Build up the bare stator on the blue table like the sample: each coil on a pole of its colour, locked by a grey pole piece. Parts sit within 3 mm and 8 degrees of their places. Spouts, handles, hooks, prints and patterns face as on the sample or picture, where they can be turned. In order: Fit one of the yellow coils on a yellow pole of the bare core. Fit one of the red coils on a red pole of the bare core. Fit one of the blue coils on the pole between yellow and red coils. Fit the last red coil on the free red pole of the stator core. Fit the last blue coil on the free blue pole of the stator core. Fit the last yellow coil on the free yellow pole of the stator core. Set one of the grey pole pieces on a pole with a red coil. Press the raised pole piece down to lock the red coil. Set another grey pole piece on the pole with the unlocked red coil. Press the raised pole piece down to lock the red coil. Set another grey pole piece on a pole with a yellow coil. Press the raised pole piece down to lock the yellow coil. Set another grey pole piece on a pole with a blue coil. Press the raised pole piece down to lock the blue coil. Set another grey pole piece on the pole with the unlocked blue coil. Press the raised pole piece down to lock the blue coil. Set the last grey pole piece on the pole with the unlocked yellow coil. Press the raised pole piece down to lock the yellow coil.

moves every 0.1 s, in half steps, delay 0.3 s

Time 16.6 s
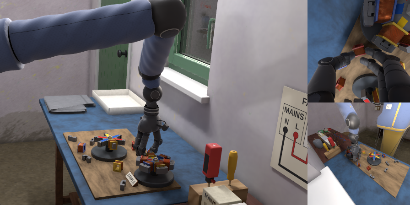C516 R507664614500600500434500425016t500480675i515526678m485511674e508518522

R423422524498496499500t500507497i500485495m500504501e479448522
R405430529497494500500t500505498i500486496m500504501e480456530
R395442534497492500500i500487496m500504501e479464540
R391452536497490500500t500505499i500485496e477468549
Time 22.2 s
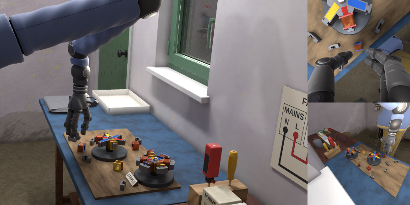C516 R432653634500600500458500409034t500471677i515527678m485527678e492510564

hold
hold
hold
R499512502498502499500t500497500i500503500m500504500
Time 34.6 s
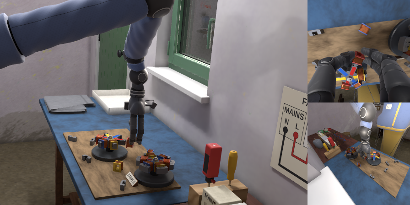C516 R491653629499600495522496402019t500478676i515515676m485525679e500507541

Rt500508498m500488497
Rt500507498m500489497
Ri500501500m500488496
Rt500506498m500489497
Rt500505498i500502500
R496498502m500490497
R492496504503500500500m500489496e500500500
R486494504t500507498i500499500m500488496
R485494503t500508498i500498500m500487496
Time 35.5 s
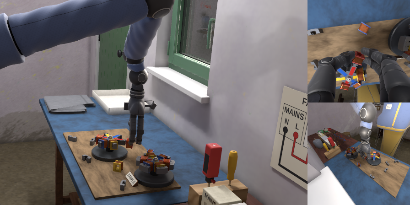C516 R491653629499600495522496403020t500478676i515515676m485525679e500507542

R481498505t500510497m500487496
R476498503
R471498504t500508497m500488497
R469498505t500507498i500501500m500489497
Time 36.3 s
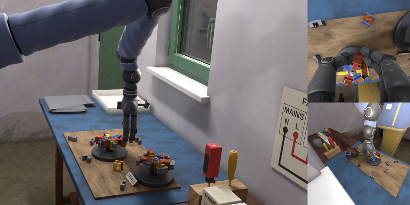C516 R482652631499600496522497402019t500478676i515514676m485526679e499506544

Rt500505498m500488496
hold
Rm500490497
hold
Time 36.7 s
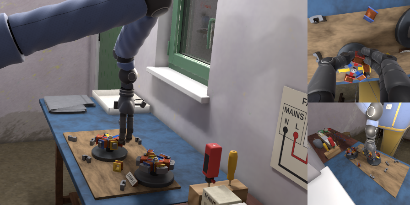C516 R480652631499600496522497402020t500478676i515516677m485525679e499506544

Rt500506498i500499499m500488496
Rt500503499m500494498
Rt500499500i500501500m500499500
R497498500t500498500i500503501m500501500
R497496497t500497500i500504501m500502500
R505490497t500496500i500505501m500504500
R518482497t500495500i500508500
R544478498500504500500i500507500m500501499
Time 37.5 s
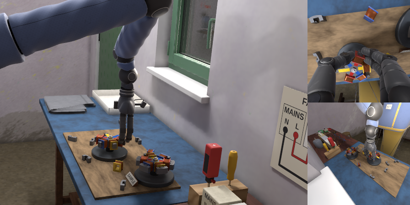C516 R480652631499600496522497402023t500477676i515517677m485527679e499506544

R575482498501506498500i500506501m500498499e507496477
R595494499504508498500e509504476
R601504498504510498500
R589510497503508497500
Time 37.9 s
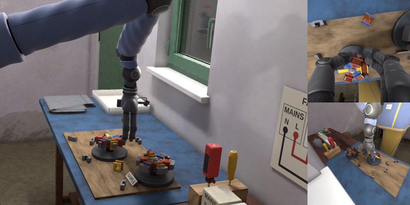C516 R487649630499600497520497402033t500472676i515525677m485530678e500504540

R565510497503506497500
R540512499
R521514500
R510510501
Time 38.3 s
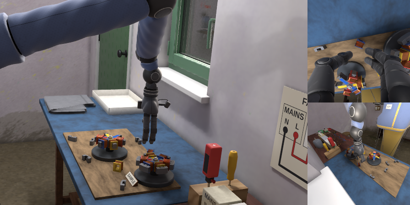C516 R508651630499600499514499401034t500471676i515527678m485528678e502508536

R502504501
hold
hold
hold
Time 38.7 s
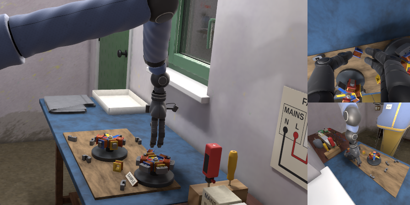C516 R513654629500600499513500401034t500471676i515527678m485528678e503510536

hold
hold
hold
R497496503
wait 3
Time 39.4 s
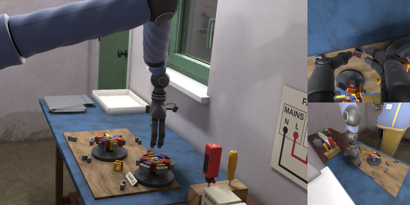C516 R513654630500600500513500401034t500471676i515527678m485528678e503510536

R497512500500502500500t500497500i500504500m500502500
R496526502501504498500
R497534503i500503500
R499536502
R497530500m500501500
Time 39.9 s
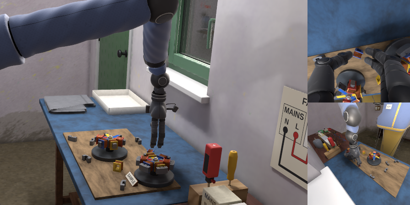C516 R513656630500600500512500401036t500470676i515528678m485529678e504512537

R497518500500500500500
R497508500
hold
hold
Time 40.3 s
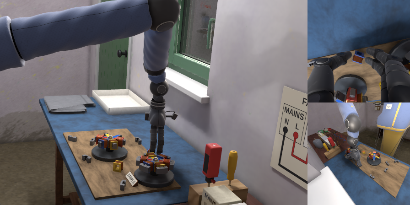C516 R513663630500600500511500401039t500468676i515530678m485530678e505517538

hold
hold
R497498500
R497500497
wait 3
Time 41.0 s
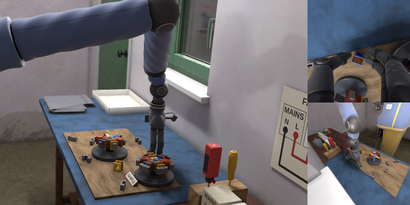C516 R513664630500600500511500401040t500468676i515530678m485531678e505517538

Rt500508500i500495500m500491500
Rt500510500m500490500
Rt500505500i500495500m500495500
Rt500501500i500495500
Rt500499500i500495500
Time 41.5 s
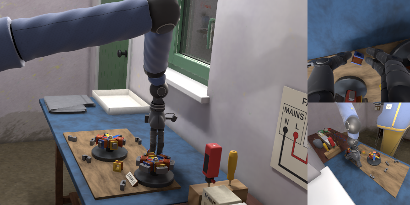C516 R513664630500600500511500401033t500472677i515528678m485527678e505517538

Rt500502500i500499500m500498500
Rt500510497i500495498m500492498
Rt500518493i500489496m500485495
Rt500521491i500486494m500482493
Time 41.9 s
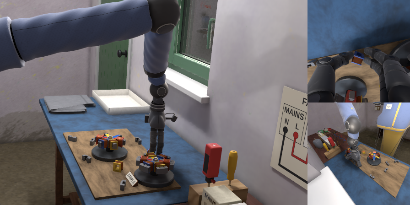C516 R513664630500600500511500401027t500474677i515522678m485525678e505517538

Rt500517493i500491496
R493492505t500514495i500496499m500480493
R487480510500498500500t500512496i500500501
R472470521498486499500t500511496i500501501e486478522
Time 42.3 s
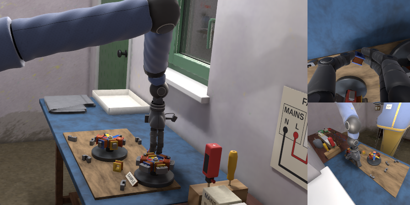C516 R513664630500600500511500401016t500480675i515511674m485526679e505517538

R455464535498466499500t500510497m500482495e475466545
R443464543497450500500t500509497i500502501m500483495
R440470543497438500500t500508497i500503501m500484495
R443476543497432500500t500508497m500485495
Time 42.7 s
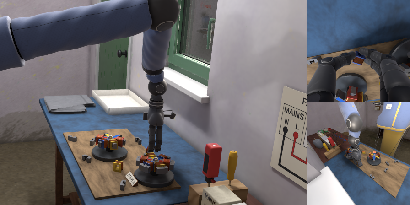C516 R509660633500600500520500402016t500480675i515510674m485526679e502512542

R442478540497430500500t500507498i500503501m500486496
R442480540496430502500m500484495
R444484539496432502500
R446488536499442502500e461476553
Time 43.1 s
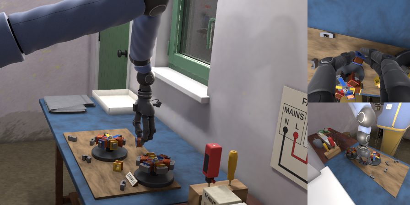C516 R496654642501600498563498422017t500480675i515513675m485526679e494503554

R453494528499454502500t500507497e468484544
R463498519499468502500t500507498i500501501m500486496
R474504512
R483506504500496500500
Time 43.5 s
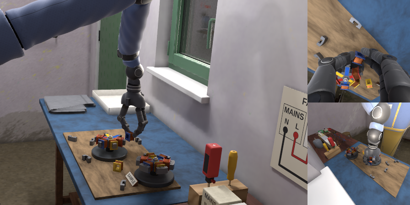C516 R485651650501600496592497460019t500479676i515514675m485526679e485497566

Ri500501500
Rt500507498m500489497
Rt500506498i500501500
Ri500501500
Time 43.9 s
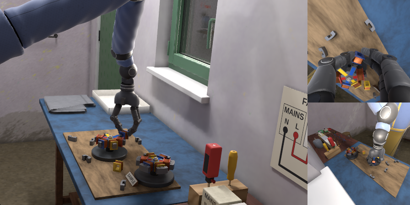C516 R480653652501600496596498471020t500478676i515515676m485525679e484497568

Rm500488496
Ri500501500
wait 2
R495496496503500500500t500507497i500499500m500488496
R492496491503502500500t500508497m500487496
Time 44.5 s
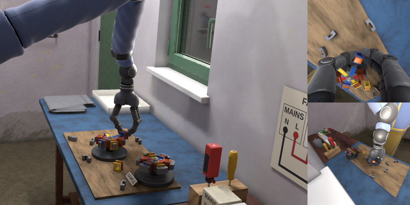C516 R480652652501600496596498470020t500478677i515517676m485525679e484497568

R491498489503502500500t500509497i500498500
R488500490m500486496
R486498486t500509497
R481498482
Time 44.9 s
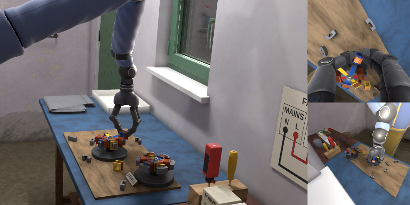C516 R479652651501600498595498470020t500478676i515516676m485525679e485497566

R480498478
R480498478t500508498m500488497
R481498482t500507498m500488496
R486496488i500501500
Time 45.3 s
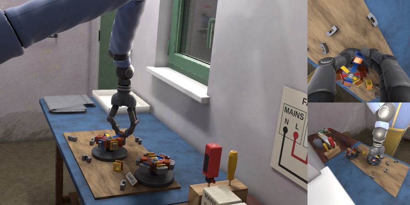C516 R476653647501600498595498470019t500478676i515515676m485525679e486496563

R492496494t500506498m500488496
Ri500502500m500489496
Rt500505498
hold
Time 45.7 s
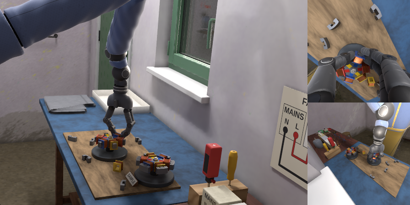C516 R473653643501600498595498470020t500478677i515515676m485525679e487495561

Rt500507498m500487496
Rt500508497i500498500
Rt500507498m500489497
Rt500502499i500499500m500496499
R499498502t500499500i500502500m500501500
R500496500t500497500i500504500m500502500
R501492498t500496500i500505500m500503500
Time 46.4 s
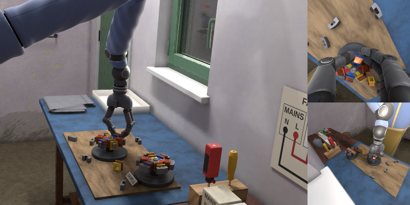C516 R473653643501600498595498470020t500478677i515515676m485525679e487495561

R503478497t500496500i500505500m500504500
R501464490i500504500m500502500
R498448465500502500500t500498500
R499444433500506500500i500504501m500499499e504454433
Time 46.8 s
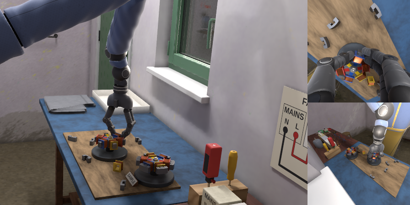C516 R474652643501600498595498470027t500474677i515519676m485528679e487494560

R503462406500512500500i500504502e515466414
R503490390500516500500i500504502e527486405
R504512386500520503500i500503501m500499500e532502406
R503524390500520503500e537518406
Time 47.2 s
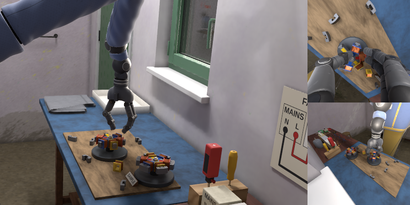C516 R475641632502600499594498466032t500471677i515523677m485529678e488485546

R501532396499518502500e555558395
R501534406500516500500e564590387
R502532426500512500500e547574414
R500526450e523540454
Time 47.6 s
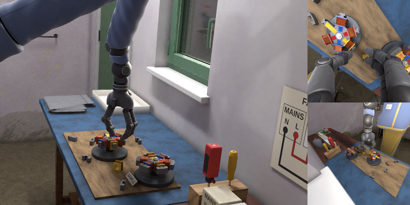C516 R476644607500600500588500453033t500471677i515527678m485528678e497489523

R496520473497502500500
R496516486
R498508493
hold
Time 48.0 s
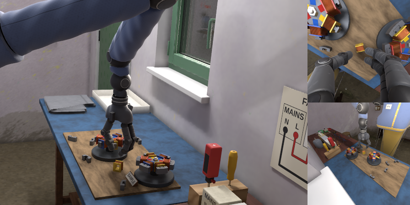C516 R477651593500600500585500447033t500471677i515527678m485528678e504500510

hold
hold
hold
R499512502501502498500t500497500i500503500m500503500
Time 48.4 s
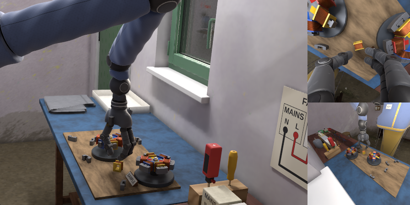C516 R477653591500600500585500447033t500471677i515527678m485528678e504501509

R499528502501504498500e517548496
R499536502t500497500i500503500e526568485
R500538500e519560495
R498530499e510536503
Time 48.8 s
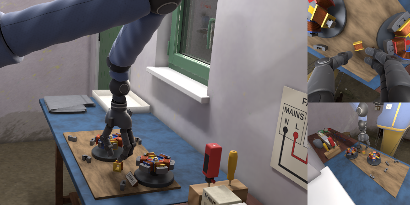C516 R477656591500600500584500445037t500469677i515529678m485529678e506505509

R496520502e507522501
R496508502
hold
hold
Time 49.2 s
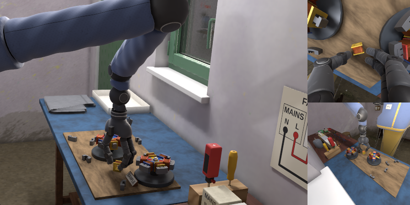C516 R477664591500600500584500445040t500468677i515530678m485530678e508514509

hold
R499498502
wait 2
Rt500505500i500496500m500495500
Rt500511500i500490500
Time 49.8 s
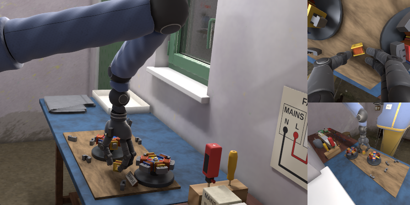C516 R477664591500600500584500445040t500468677i515530678m485530678e509514509

Rt500505500i500490500m500495500
Rt500505500i500495500m500494500
Rt500500499i500501500m500495500
Rt500505499i500496499m500497499
Rt500513495i500489496m500493497
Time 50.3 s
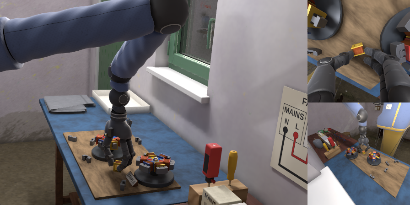C516 R477664591500600500584500445027t500474677i515524679m485525678e509514509

Rt500519493i500482494m500488495
R497494500t500519493i500481494m500489496
R497480503t500516494
R495462509t500514495i500482494m500498500
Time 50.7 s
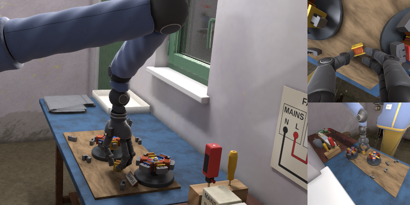C516 R477664591500600500584500445022t500477676i515525679m485519677e509514509

R491438524500502500500t500511496i500482494m500501501
R485420540498508499500t500508497i500484495m500503501
R479418559498528499500t500507497i500485495m500504501e479452537
R473430572499548502500t500506498i500486495m500504501e482464550
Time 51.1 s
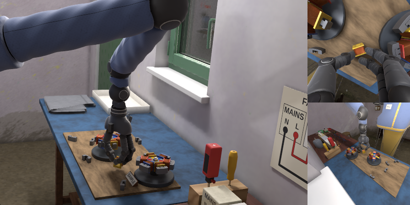C516 R476656594500600501583500445016t500480675i515526679m485511674e507509509

R474446575499562502500t500506498i500487496m500503501e488484555
R477460574499570502500t500507498i500484495e492498556
R478470570499574502500t500509497m500500501e493506555
R475474567500576500500i500484495m500499500e493510555
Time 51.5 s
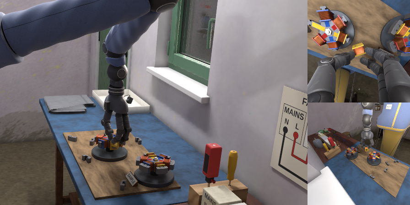C516 R471641608500600499561499421019t500478676i515525679m485515675e503500520

R477480564498576499500e495514553
R478484563498576499500e495518553
R477488562498578499500e496524551
R478492560498578499500t500508497i500485495m500501500e496526551
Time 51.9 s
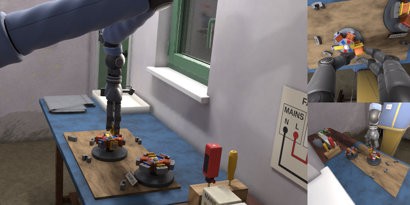C516 R467636623499600498508498400019t500478676i515525679m485515676e501502533

R479498559498576499500e496528551
R481500560498576499500t500508498e496530549
R481504557498578499500e494536550
R479506559498578499500e489530553
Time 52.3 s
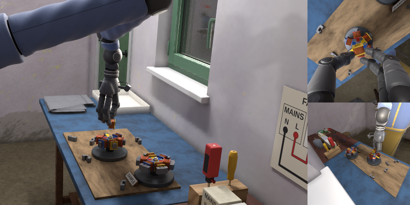C516 R462634636499600497450497413019t500478676i515525679m485515675e499506545

R479516556497578497500e478504557
R481524554497576497500e479516559
R486540548497566497500t500508497i500487496e493546549
R490554536500554497500t500507497m500501500e500560537
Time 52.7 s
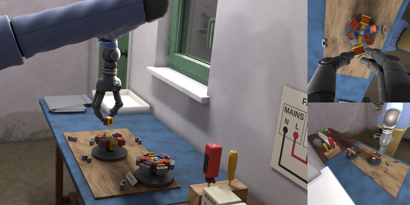C516 R459637649497600496410496457020t500478677i515525679m485515676e496511557

R496554517501532498500e505550519
R500544500t500507498i500486496
R501530493t500508497i500485495m500499500
R499518492t500510497i500484495m500498500
